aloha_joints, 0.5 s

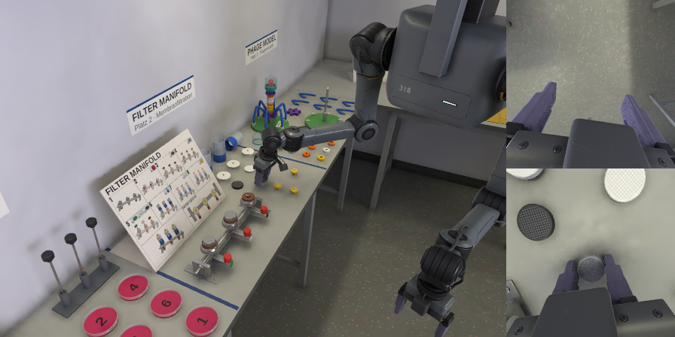R joints -17 1 27 109 9 -86 42, 297 -475 24, 5 -20 -98, -97 -24 0, 39. L joints 1 1 2 100 6 -101 -8, 437 275 61, 0 0 -100, 0 -100 0, 94. Torso joints 525. Base. Camera 1116 437 904, -54 -63 -56, -76 65 0
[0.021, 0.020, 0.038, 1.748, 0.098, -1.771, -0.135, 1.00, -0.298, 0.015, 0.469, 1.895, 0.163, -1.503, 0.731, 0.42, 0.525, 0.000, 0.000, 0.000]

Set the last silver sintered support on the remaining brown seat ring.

[0.021, 0.020, 0.037, 1.748, 0.098, -1.771, -0.134, 1.00, -0.216, 0.109, 0.341, 2.013, 0.081, -1.721, 0.837, 0.30, 0.524, 0.000, 0.000, 0.000]
